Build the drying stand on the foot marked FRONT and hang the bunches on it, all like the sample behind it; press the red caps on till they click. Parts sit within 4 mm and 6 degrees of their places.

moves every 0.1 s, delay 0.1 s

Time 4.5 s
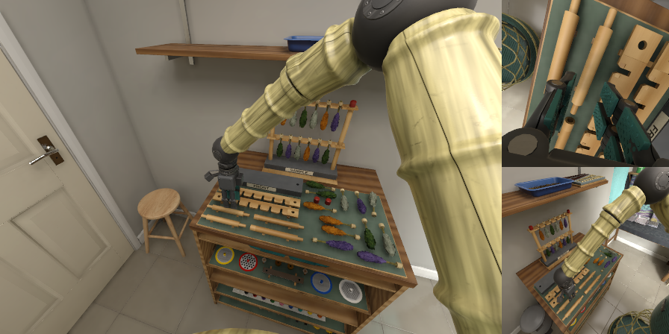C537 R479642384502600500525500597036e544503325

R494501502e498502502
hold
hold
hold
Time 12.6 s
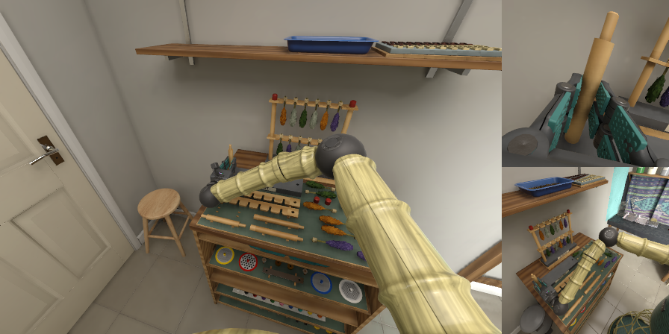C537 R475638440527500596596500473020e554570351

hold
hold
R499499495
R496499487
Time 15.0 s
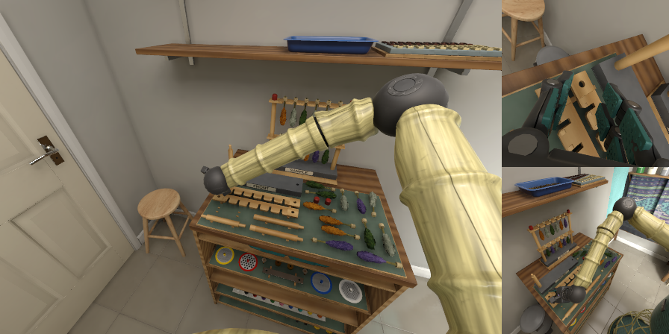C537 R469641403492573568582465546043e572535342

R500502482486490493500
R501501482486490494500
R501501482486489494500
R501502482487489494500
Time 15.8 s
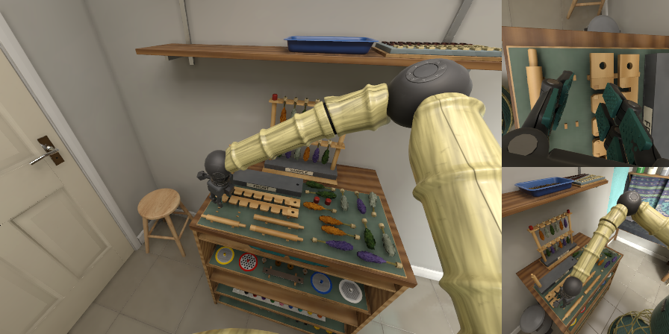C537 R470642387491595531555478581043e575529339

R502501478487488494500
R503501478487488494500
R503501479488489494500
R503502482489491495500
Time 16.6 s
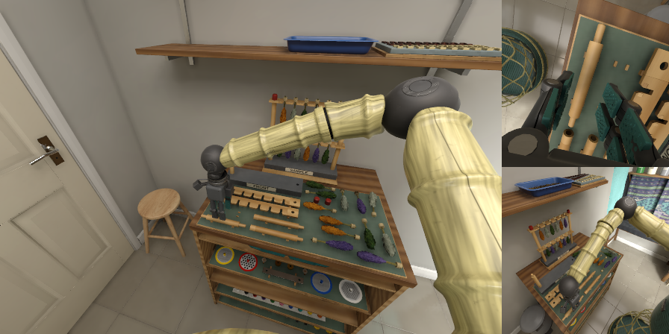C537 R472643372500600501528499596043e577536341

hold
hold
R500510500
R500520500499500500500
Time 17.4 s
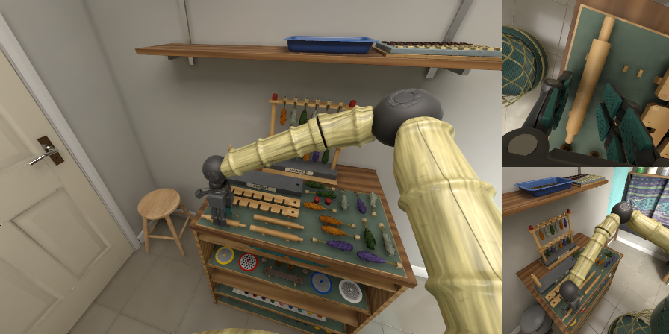C537 R472655372500600499528501596043e575543344

R500507500
R500503501
hold
hold
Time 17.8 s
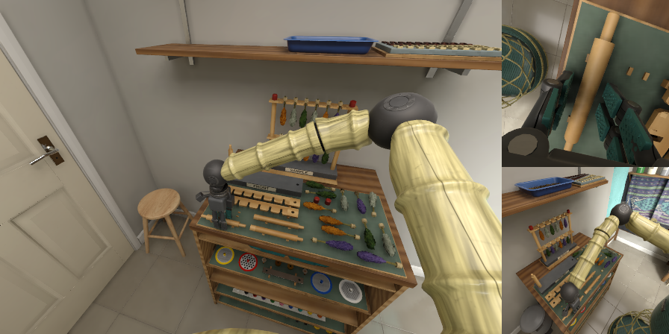C537 R472657372500600499528501596043e574544344

R500500499500500500468
hold
hold
hold
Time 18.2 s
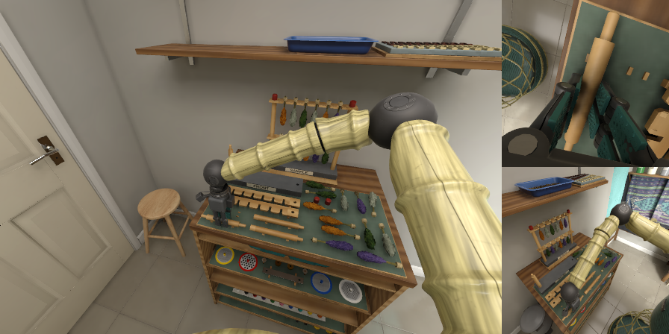C537 R472657372500600499528500596021e575544344

R499498500
R499491500
R500482500501501500500
R501478500504503501500
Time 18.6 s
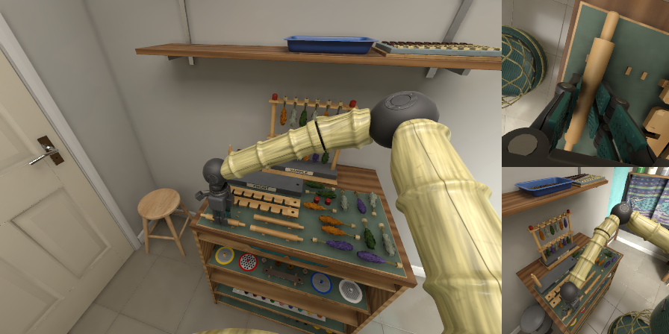C537 R472655372500600500528500596020e575543344

R501479501507506503500
R503483502510509504500
R507485505512511505500
R510485506513512507500
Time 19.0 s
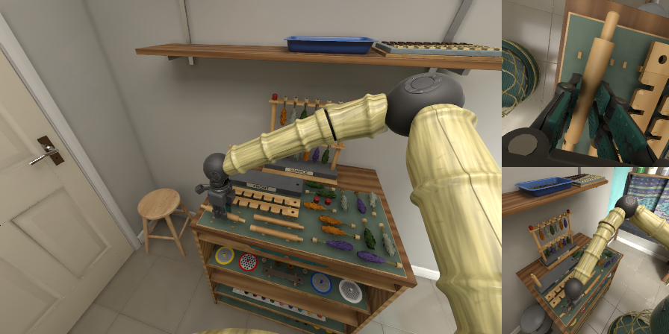C537 R473646373496599512538490592020e577534340

R512485508513511507500
R515485510513511507500
R517486511513511508500
R519486512514511508500
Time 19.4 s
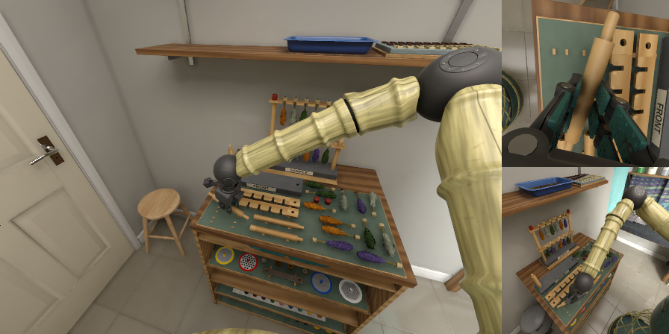C537 R478640377490594533555478580020e583524334

R521486513514510508500
R522486514513510508500
R525487515513510508500
R527488516514510509500
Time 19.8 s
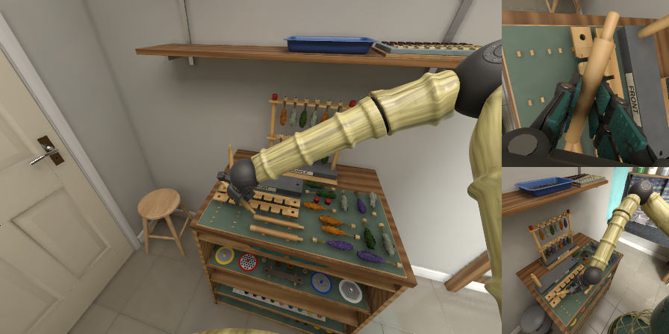C537 R488634383485584553570471565020e593520329

R528488517514509509500
R530488518514509509500
R531490518514509509500
R532491518514509510500
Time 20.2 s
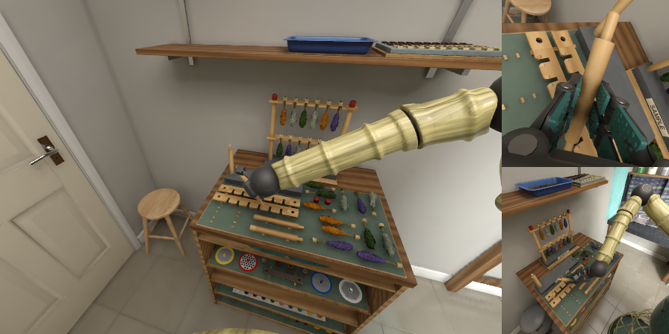C537 R501629390483569571582469549020e608526325

R534491519514508510500
R535492520515508510500
R536494520515508510500
R537496521514507510500
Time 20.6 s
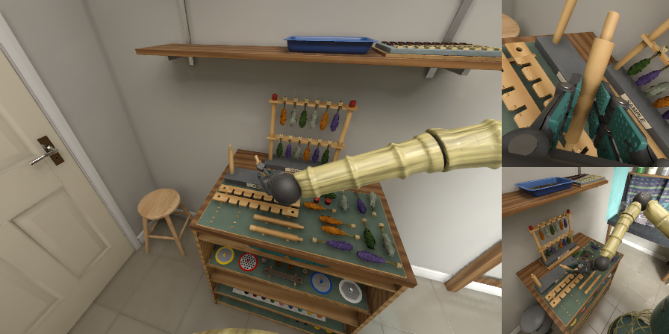C537 R515625398484550585591474532020e625539321

R538497521514507511500
R539498520515507511500
R540500520515506511500
R541504521515505511500
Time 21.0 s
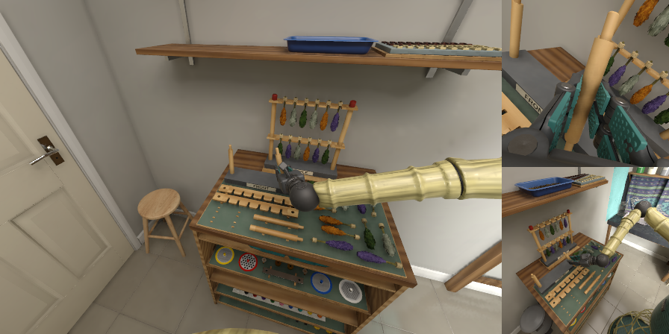C537 R534624408487526596598486517020e644561311

R541506520515505510500
R536507517513504509500
R530508514511503508500
R521507510508502505500
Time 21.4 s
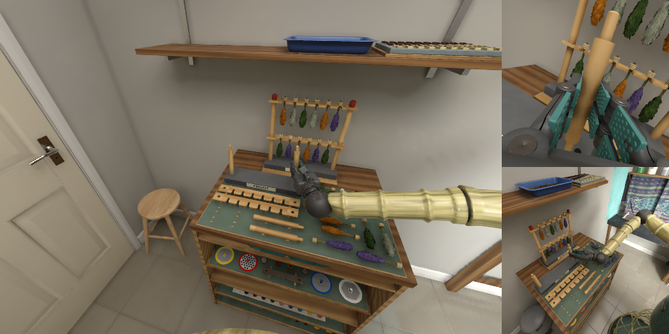C537 R549626414491507599599496510020e651574305

R512505506505501503500
R505503502
R501501501
hold
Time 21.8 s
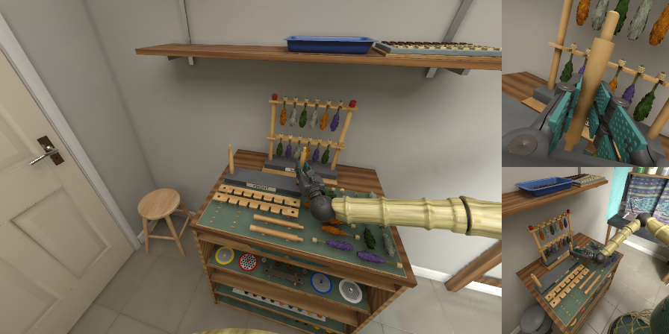C537 R554628416492501600600500508020e654581303

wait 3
R499499500
R498499500
R498499500500501500500
hold
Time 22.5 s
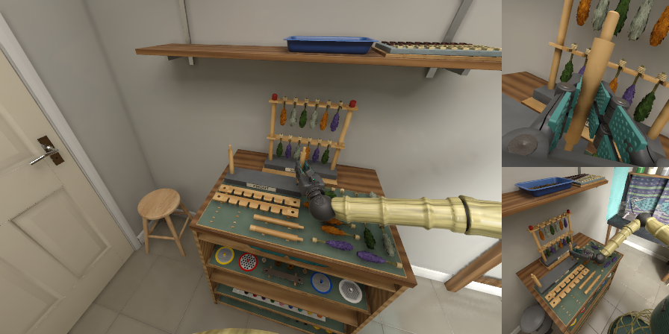C537 R553628417492501600600499508020e653581303

R500500500
hold
R500502500
R499505500
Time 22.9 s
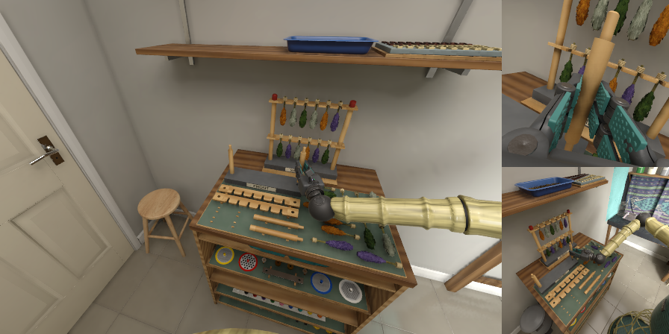C537 R553628417493501600600499507020e653581303

R499508500
R499510500
R499513500
R499516500
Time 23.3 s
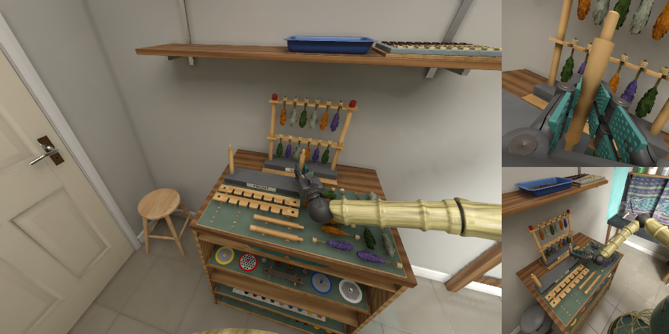C537 R553632417493501600600500507020e653583304

R499516500
R500512500
R500507499
hold
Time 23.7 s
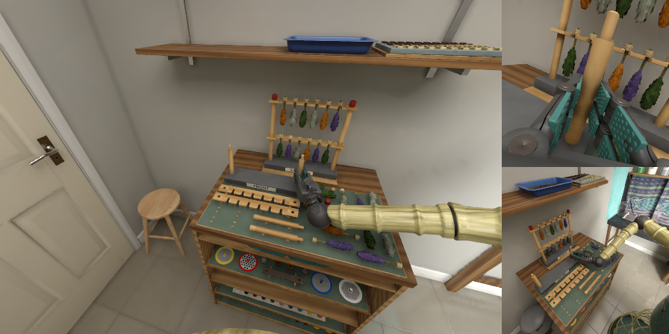C537 R553638417493501600600499507020e652587305

hold
R499500500
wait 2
R500500500500500501518
hold
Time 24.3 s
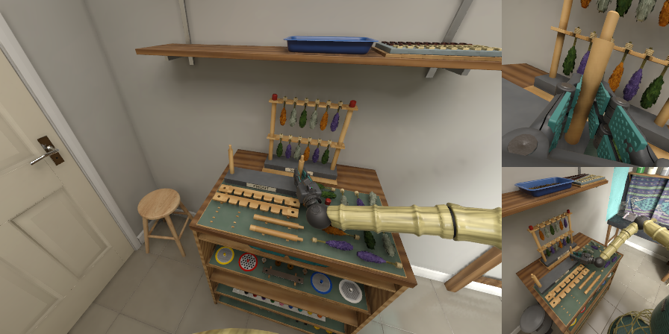C537 R553638417493501600600499507020e652587305

R499500500500500500500
hold
R500499498
R501499490
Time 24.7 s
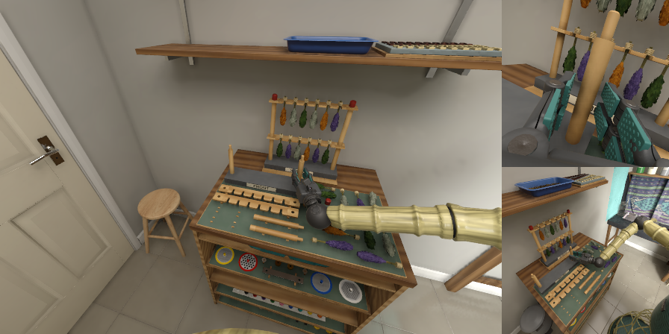C537 R553638416493501600600500507038e652587305

R501500482500500500514
R501500474499500498500
R501500471497501496500
R498500478493502492500
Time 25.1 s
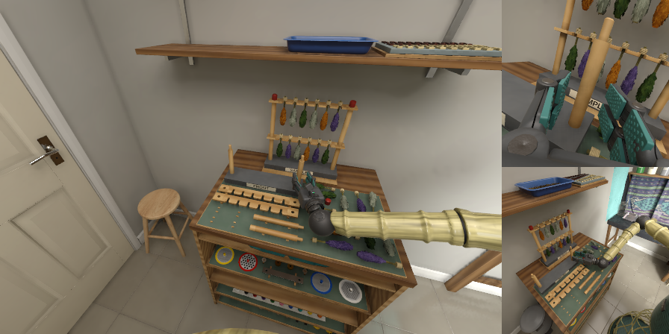C537 R554638408493502600600498507053e654587301

R493500488490502487500
R488500494488501485500
R485501495487500485500
R484500495487499485500
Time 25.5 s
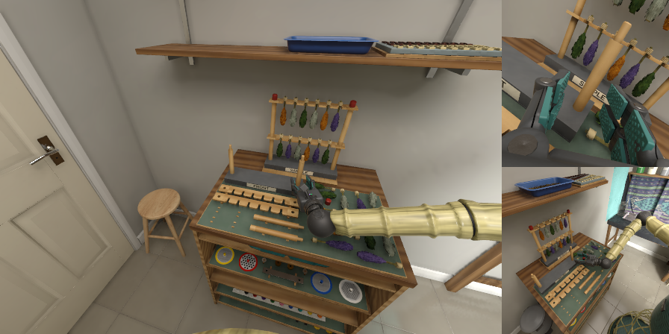C537 R551638402497518598598481507052e653578303

R482500495488498485500
R480500497488497486500
R478500497487497486500
R477499497487496486500
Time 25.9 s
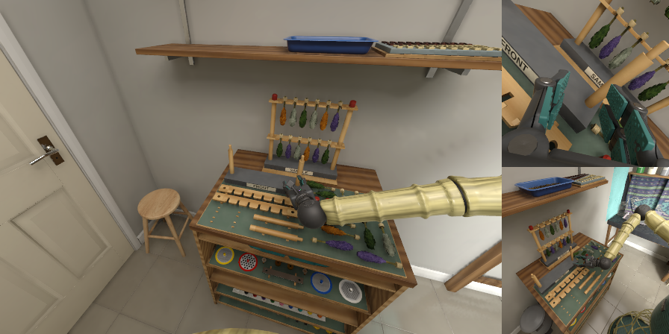C537 R541639400499538592590460517052e642560313

R476499497487495486500
R477499498487495487500
R476499498487495487500
R475499498487494487500
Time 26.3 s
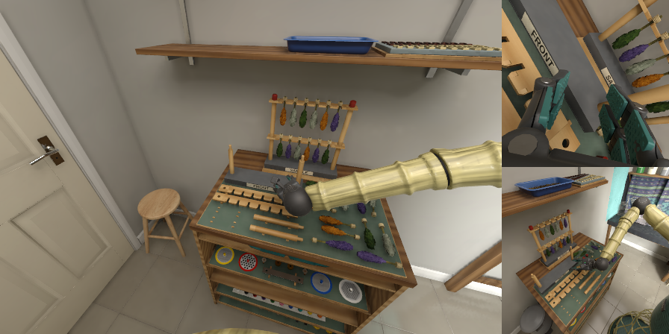C537 R533638400502553585580449530052e632549319

R475499498487493487500
R476499499488492487500
R477500499488492488500
R478500499487492489500
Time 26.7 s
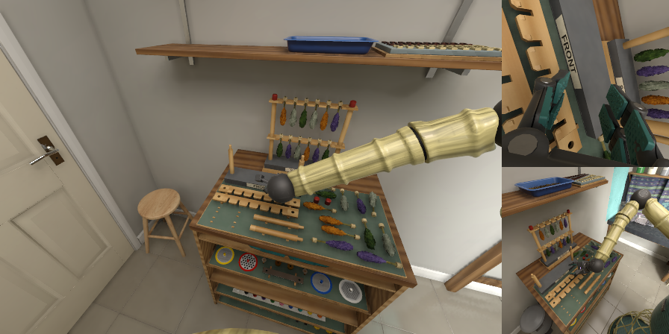C537 R522638399504567574565442549052e616534324

R478499499487492489500
R479499499487491489500
R480499499487491489500
R482500499487491490500
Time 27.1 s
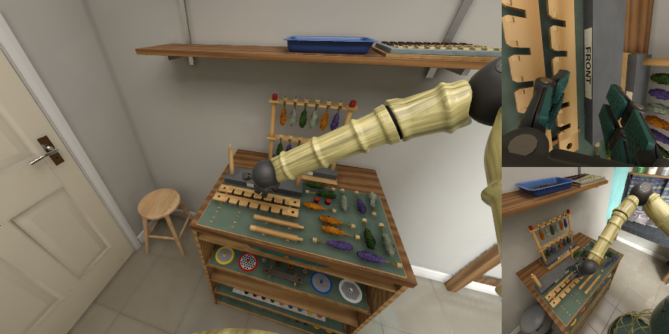C537 R513638399508579561548443567052e601523327

R483500499487490490500
R487500500489491492500
R490500500491493494500
R494500500493495495500
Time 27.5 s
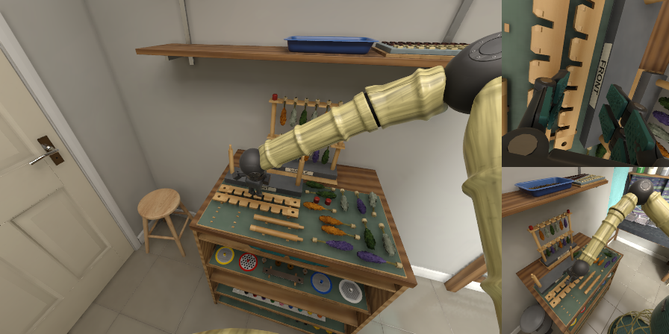C537 R507638399512587547531451582052e589519329

R497500500496497497500
R498500499
hold
hold
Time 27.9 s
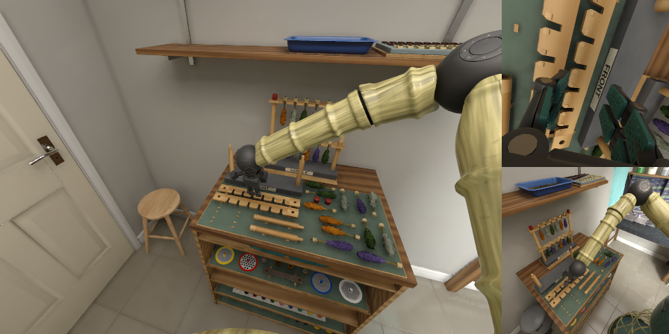C537 R505638399513589543526455585052e587519330

hold
hold
hold
R501500500
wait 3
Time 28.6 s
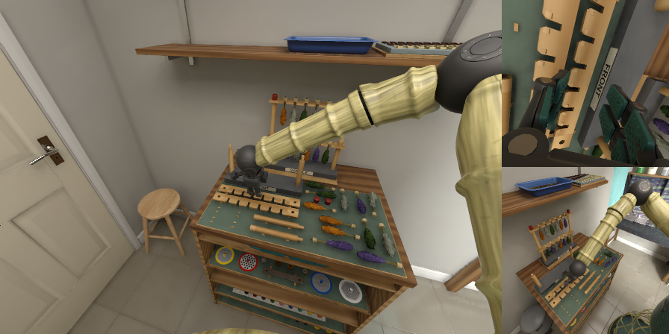C537 R505638399513589543526455585052e587519330

R501508504
R503517509
R504522511
R503520511
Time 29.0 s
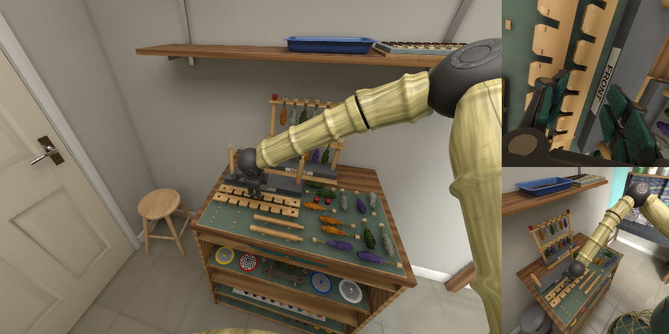C537 R506643401513589543526455585052e586521332

R502516507
R502511505
R501506504
R500503502
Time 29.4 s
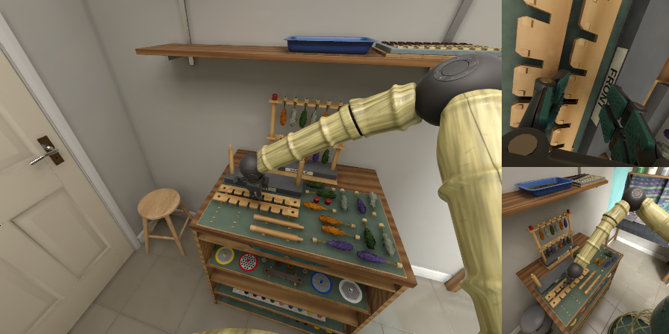C537 R507650405513589543526455585052e585526335

R499502498
R499502496
R499502497497499501500
R499503498494499502500
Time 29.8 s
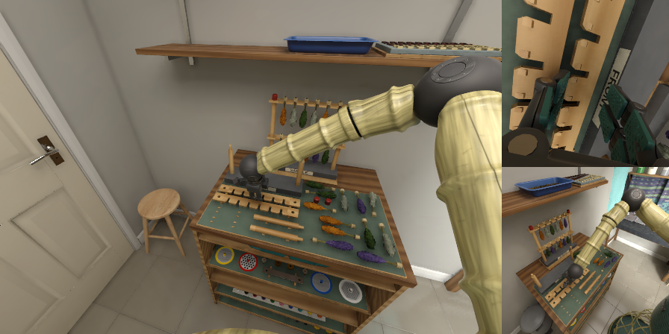C537 R507651404513589543526455586052e585527335

R500505500489500503500
R501506502485500504500
R501507503484500505500
R501507503483500505500
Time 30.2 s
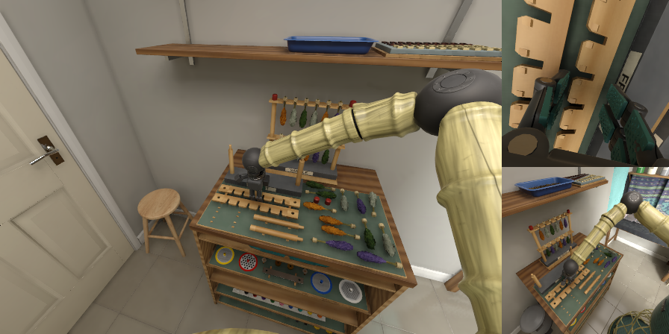C537 R507653404508596526527473592052e589532336

R501506503483500505500
R500506503485500505500
R500504502489500503500
R500502501494500501500
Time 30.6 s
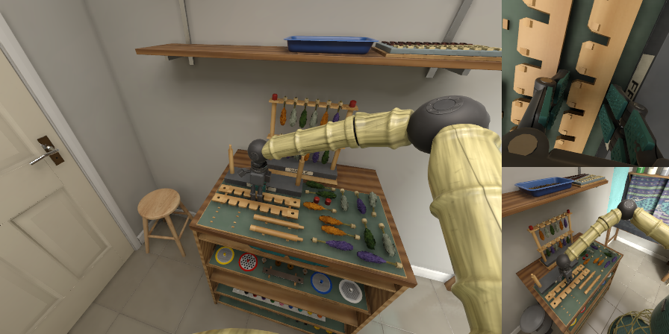C537 R508656405501600503529497596052e594544339

hold
hold
hold
hold
R500500500500500500478
